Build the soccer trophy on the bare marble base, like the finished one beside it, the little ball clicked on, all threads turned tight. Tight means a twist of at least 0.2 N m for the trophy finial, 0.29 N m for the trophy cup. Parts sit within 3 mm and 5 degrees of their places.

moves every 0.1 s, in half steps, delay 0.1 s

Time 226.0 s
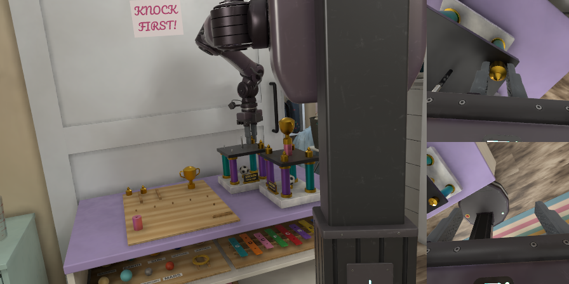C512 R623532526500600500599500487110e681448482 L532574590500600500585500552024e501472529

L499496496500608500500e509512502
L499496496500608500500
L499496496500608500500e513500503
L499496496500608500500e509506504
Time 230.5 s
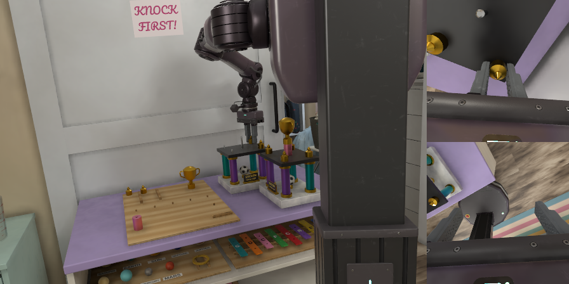C512 R623532526500600500599500487110e681448482 L532574590500600500457500590024e500474529

L497498497500608500500
L497498497500608500500e513494503
L497498497500610500500e512506499
L497498497501608502500e509512502
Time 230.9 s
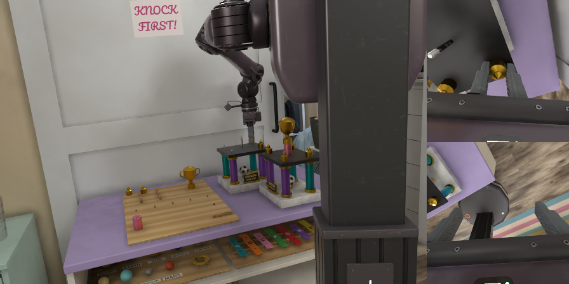C512 R623532526500600500599500487110e681448482 L532574590500600500539500592024e501472529

L497498497501608502500
L497498497500608500500e511504501
L497498497500608500500
L497498497500608500500e509508502
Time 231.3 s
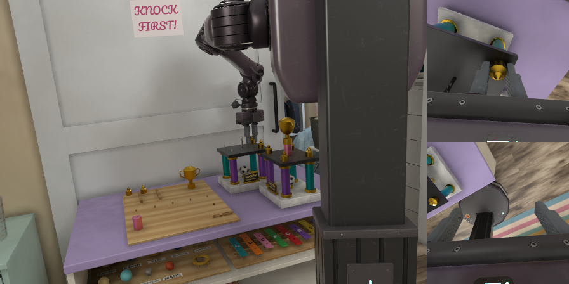C512 R623532526500600500599500487110e681447482 L532574590500600500594500534024e501471529

L498498499500608500500
L498498499500608500500e511508503
L499498498500610500500e511508503
L499498498500610500500e511506503
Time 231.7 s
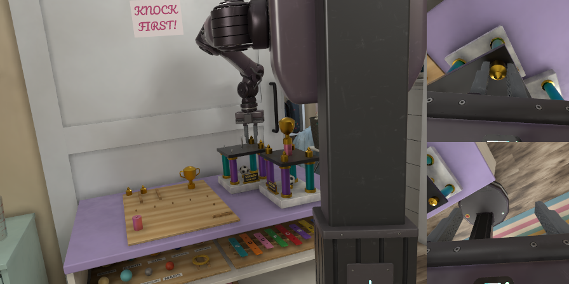C512 R623532525500600500599500487110e681448482 L532574590500600500588500453024e501472529

L499498498500610500510e511504503
L499498498500608500509e511502503
L499498498502600499500e504508501
L499496496502562499500
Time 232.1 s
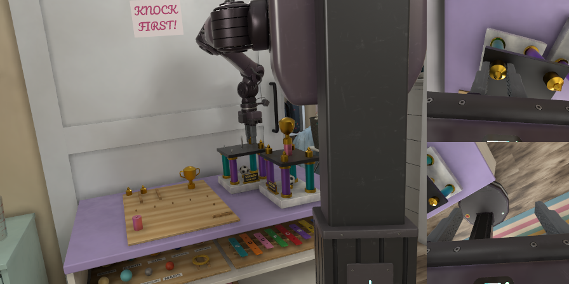C512 R623532526500600500599500487110e681448482 L532574590500600500526500403024e501472529

L499496496500514500500
L499498496500458500500
L501500496500412500500
L499500496500394500500
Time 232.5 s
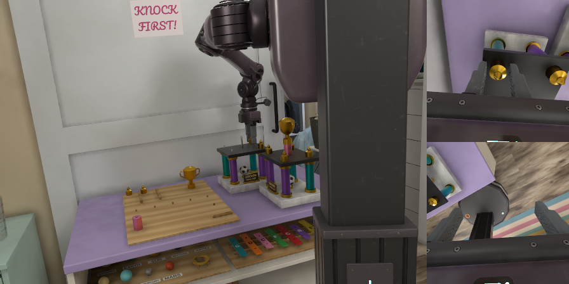C512 R623532525500600500599500487110e681447482 L532574590500600500550500413033e500474529

L499500496500392500500
L497498497500392500500
L499498496500392500500
L499498496500392500500
